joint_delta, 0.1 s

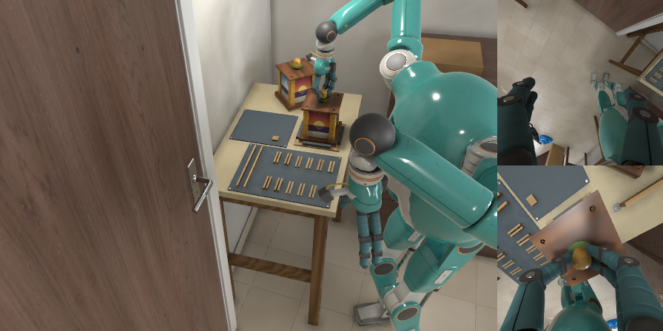R joints 71 140 -78 136 -71 64 -23, 204 -470 193, 0 0 -100, -83 -55 0, 17, tips 0 -17 146, 12 16 146, -12 19 146. L joints 110 90 -61 98 -65 115 -49, 399 351 417, 0 -1 -100, 0 -100 1, 126, tips 0 75 145, 12 -74 147, -12 -74 147. Torso joints 466. Base. Camera 671 896 1111, -10 -74 -66, -98 17 -5

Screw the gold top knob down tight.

R464505523499513481766485t500511496i500492497m500491497 L501501501500500501500500 B500500500
